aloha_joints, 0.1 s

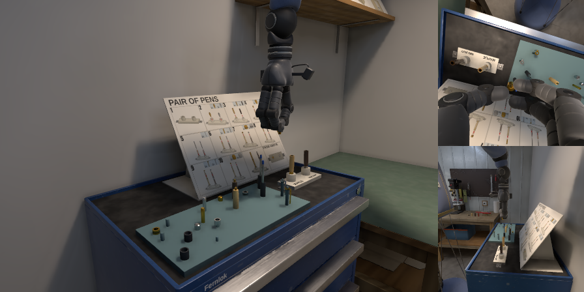R joints 120 46 -120 123 -72 13 71, 646 -256 182, 1 1 -100, -5 100 1, 3, tips 0 -15 159, 15 13 161, -15 7 158. Torso joints 819. Base. Camera 304 400 312, 62 -75 -23, -77 -63 -2
[2.098, 0.803, -2.098, 2.141, -1.262, 0.219, 1.231, 0.02, 0.000, -0.015, 0.159, 0.015, 0.013, 0.161, -0.015, 0.007, 0.158, 0.819, 0.000, 0.000, 0.000]

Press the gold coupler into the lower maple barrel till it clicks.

[2.139, 0.870, -2.134, 2.118, -1.293, 0.232, 1.133, 0.00, 0.000, -0.011, 0.156, 0.015, 0.006, 0.158, -0.015, 0.008, 0.159, 0.819, 0.000, 0.000, 0.000]
